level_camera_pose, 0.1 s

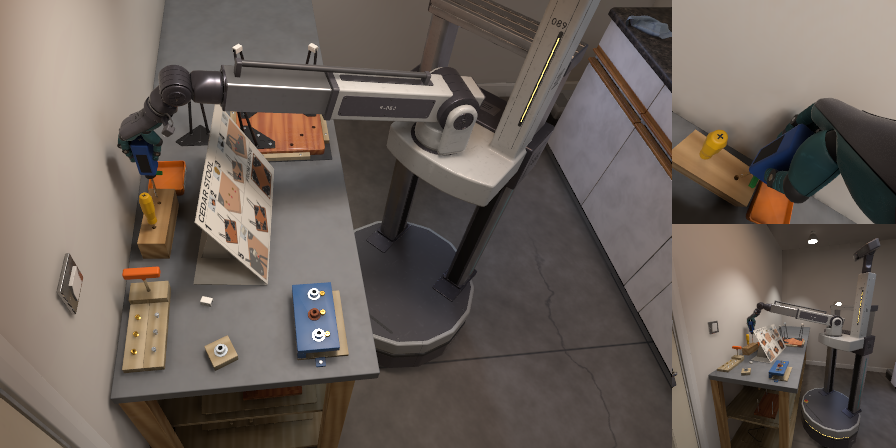R -409 934 916, 1 100 2, -100 1 -8, 36, tips 16 21 122, 21 72 123, 4 71 122, -12 70 119, -28 69 108. Base. Camera 1192, 6 79 61, 100 -7 0
R398733479501600502400501492036t500500500i500500500m500500500r500500500l500500500 B500500500

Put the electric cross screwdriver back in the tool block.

R398735479502600501400502492020t503544480i499476493m501482493r501493498
